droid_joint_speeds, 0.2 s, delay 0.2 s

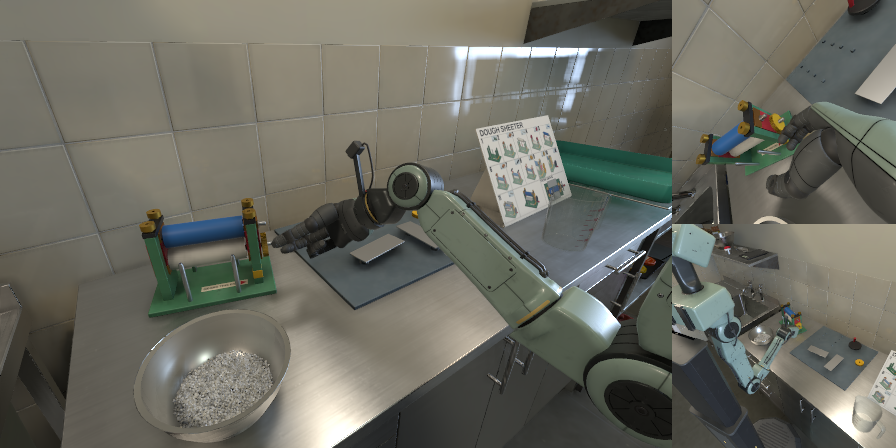R joints 12 -4 122 23 -68 81, 613 16 146, 58 74 -33, 53 -65 -53, 56, tips 19 18 149, 30 93 150, 8 92 149, -14 48 80. Torso joints 750. Base. Camera 209 378 448, 55 -71 -45, -79 -61 -2

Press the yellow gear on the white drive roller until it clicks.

[-0.60, -0.05, -0.07, -1.26, -0.21, 1.00, 0.51, 0.000, 0.000, 0.000, 0.000, 0.000, 0.000, 0.000, 0.000, 0.000, -0.005, 0.000, 0.001, 0.000, 0.000, 0.000, 0.00]
